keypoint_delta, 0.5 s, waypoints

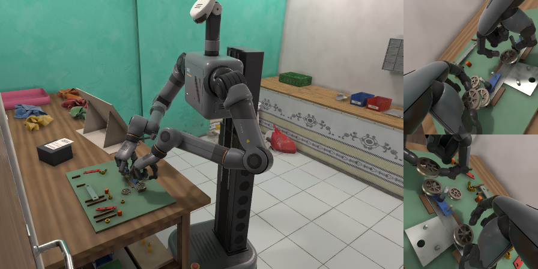R -309 691 1139, 0 100 0, -48 0 -88, 21, tips 17 21 108, 26 71 109, 6 45 64, -13 42 57. L -216 664 1035, 0 100 0, 98 0 20, 18, tips 17 -22 108, 26 -69 108, 6 -44 64, -13 -42 57. Base. Camera 1511, 1 40 92, 100 -3 0

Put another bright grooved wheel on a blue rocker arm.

R459444534494499509501499490t500495500i500506500m500499510r500498509 L447501545486500497514500504t500496499i499506498m500500500r500500500 B500500500
